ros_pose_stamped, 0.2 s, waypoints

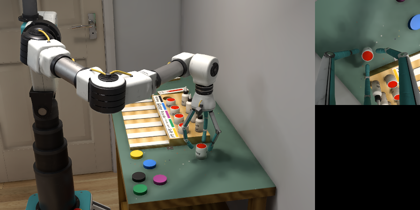R 588 -318 53, 0 0 -100, -62 79 0, 59, tips 0 -36 199, 31 18 199, -31 18 200. Base. Camera 316 -1632 842, 8 90 -43, 100 -9 -1
pose: {position: {x: 0.5883, y: -0.3179, z: 0.0533}, orientation: {x: 0.327, y: -0.945, z: 0.001, w: 0.002}}
gripper: {position: 0.0591}
thumb: {thumb_x: 0.0000, thumb_y: -0.0359, thumb_z: 0.1992}
index: {index_x: 0.0312, index_y: 0.0181, index_z: 0.1994}
middle: {middle_x: -0.0311, middle_y: 0.0180, middle_z: 0.1997}
base: {forward: 0.0000, left: 0.0000, turn_left: 0.000}

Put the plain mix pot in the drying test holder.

pose: {position: {x: 0.5885, y: -0.3178, z: 0.0388}, orientation: {x: 0.327, y: -0.945, z: 0.002, w: 0.001}}
gripper: {position: 0.0592}
thumb: {thumb_x: 0.0000, thumb_y: -0.0351, thumb_z: 0.1992}
index: {index_x: 0.0307, index_y: 0.0176, index_z: 0.1994}
middle: {middle_x: -0.0309, middle_y: 0.0178, middle_z: 0.1996}
base: {forward: 0.0000, left: -0.0001, turn_left: 0.000}
